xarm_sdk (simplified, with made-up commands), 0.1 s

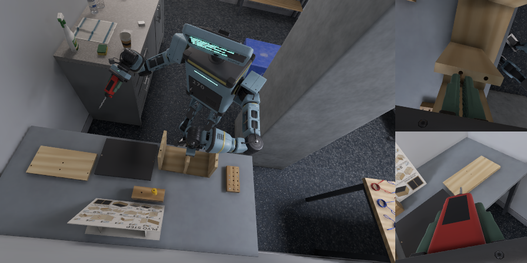R 492 -399 1159, 82 0 -58, -1 -100 0, 42. L 481 176 1042, 0 2 -100, -88 -48 -1, 6. Base. Camera 888 328 2058, -47 -17 -87, -57 81 15
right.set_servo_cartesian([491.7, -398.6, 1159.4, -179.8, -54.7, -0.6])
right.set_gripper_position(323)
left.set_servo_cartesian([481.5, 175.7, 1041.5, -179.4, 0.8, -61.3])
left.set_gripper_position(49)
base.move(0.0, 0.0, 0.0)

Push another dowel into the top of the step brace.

right.set_servo_cartesian([491.2, -398.4, 1160.3, -179.8, -54.8, -0.5])
right.set_gripper_position(246)
left.set_servo_cartesian([482.4, 176.0, 1039.5, -179.4, 0.8, -61.3])
left.set_gripper_position(3)
base.move(-0.2, 0.0, 0.0)
